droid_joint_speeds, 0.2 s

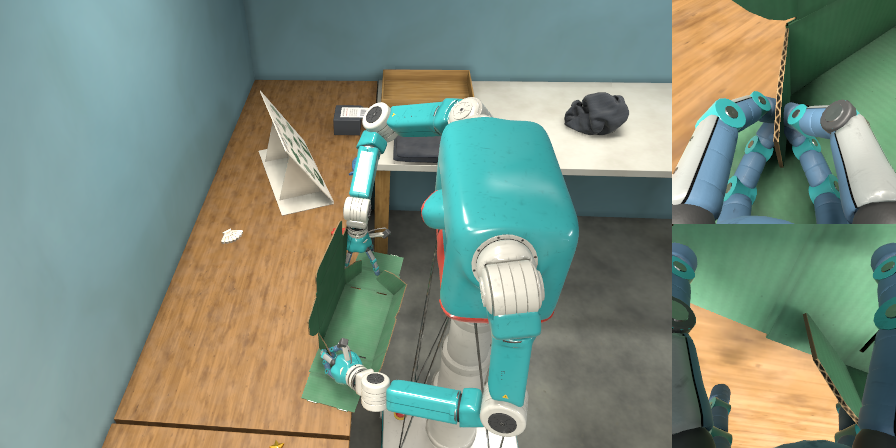R joints 55 48 -91 110 57 -67 24, 330 -206 861, 1 0 -100, 54 84 0, 126, tips 0 -73 123, 73 0 123, 0 72 124, -73 0 123. L joints -11 13 -16 95 75 -37 57, 389 133 861, 60 -71 -36, -41 -66 63, 0, tips 0 5 121, 9 0 121, 0 -8 122, -7 0 123. Torso joints 595. Base. Camera 249 984 2102, 9 -74 -67, -100 -8 -4

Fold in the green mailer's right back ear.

[0.00, 0.05, 0.00, -0.02, 0.03, 0.03, -0.06, 0.00, 0.000, 0.000, 0.000, 0.000, 0.000, 0.000, 0.000, 0.000, 0.000, 0.000, 0.000, 0.000, -0.01, -0.04, 0.00, -0.11, 0.20, 0.07, -0.31, 1.00, 0.000, 0.000, 0.000, 0.000, 0.000, 0.000, 0.000, 0.000, 0.000, 0.000, 0.000, 0.000, -0.001, 0.000, 0.000, 0.00]
